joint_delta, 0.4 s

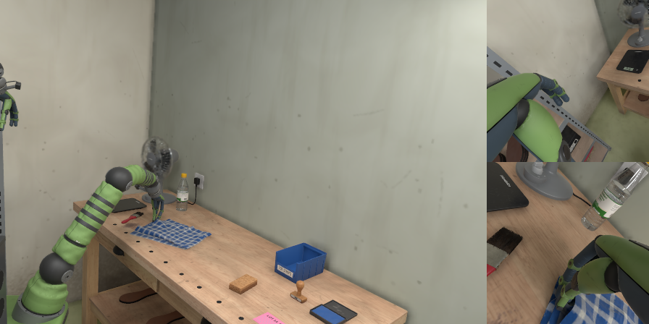R joints 36 16 14 88 -38 39 25, 613 -592 24, -6 4 -100, 84 -53 -7, 0, tips 15 28 147, 22 38 142, 5 40 143. L joints -90 28 -60 34 -12 109 24, 361 20 508, 0 0 -100, -100 0 0, 118, tips 15 27 141, 23 -110 144, 6 -110 144. Torso joints 216. Camera -1447 -579 816, 95 -21 -21, -19 -98 10

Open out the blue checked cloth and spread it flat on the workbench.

R456565453392454562616500t501510500i499496498m501497498
